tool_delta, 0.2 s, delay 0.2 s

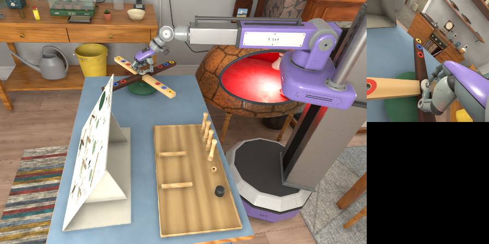R -150 644 1066, -4 100 1, -98 -4 -21, 8, tips 18 27 104, 18 67 105, 7 33 72, -8 29 66, -17 31 59. Camera 730, 5 67 74, 100 -8 0

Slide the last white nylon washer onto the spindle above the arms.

R500500506500500500492t500503499i501496498m500500500r500500498l501500501
